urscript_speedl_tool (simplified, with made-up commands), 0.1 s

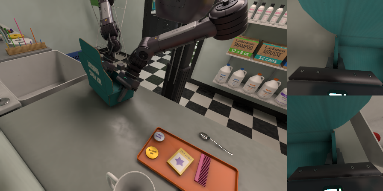R -223 428 661, -44 82 -37, -67 -3 74, 9. L -83 426 504, -42 82 -39, -66 2 75, 9. Base. Camera 475, 6 62 78, 100 -9 0

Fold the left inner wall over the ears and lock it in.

right: speedl(in_tool([0.001, -0.009, -0.001, -0.02, 0.01, -0.01]), a=5)
right: rq_move(240)
left: speedl(in_tool([-0.001, -0.009, 0.001, -0.02, 0.01, -0.01]), a=5)
left: rq_move(239)
set_base([-0.002, 0.003, 0.01])
